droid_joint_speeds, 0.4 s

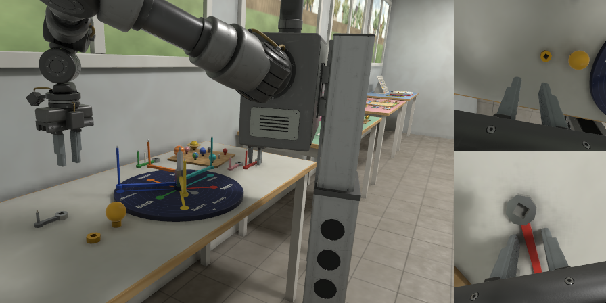R joints 93 91 -132 126 -58 -21 44, 237 -505 14, 0 0 -100, -97 25 0, 32. L joints 125 47 -130 113 -70 16 -45, 480 370 232, 0 0 -100, -26 -97 0, 26. Torso joints 716. Base. Camera -93 995 469, 29 -92 -26, -95 -30 3

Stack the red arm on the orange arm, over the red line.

[0.00, 0.00, 0.00, 0.00, -0.01, 0.00, 0.00, 0.99, 0.00, 0.00, 0.00, 0.00, 0.00, 0.00, 0.00, 0.76, 0.000, 0.000, 0.000, 0.000]
